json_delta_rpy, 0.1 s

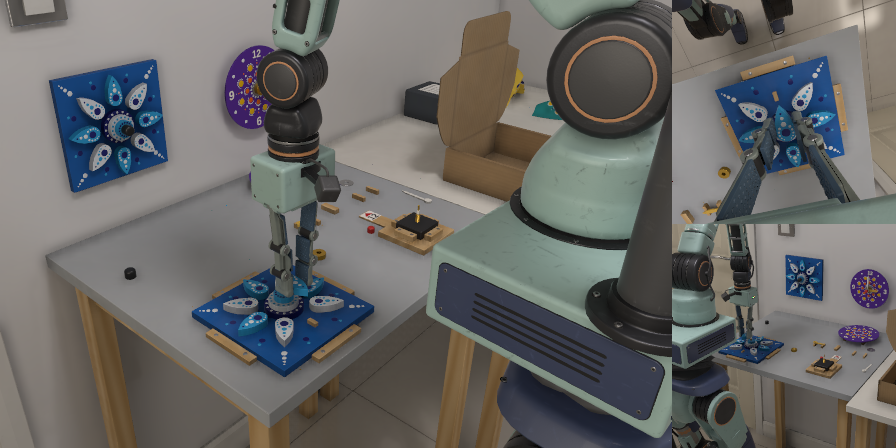R 366 90 85, 1 0 -100, -4 100 0, 25. Camera -173 578 562, 60 -64 -48, -72 -70 2

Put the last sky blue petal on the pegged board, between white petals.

{"arm": {"position": {"x": -10.3, "y": -1.6, "z": -8.1}, "rotation": {"roll": 0.2, "pitch": 0.0, "yaw": 0.1}, "grip": 0.12}}
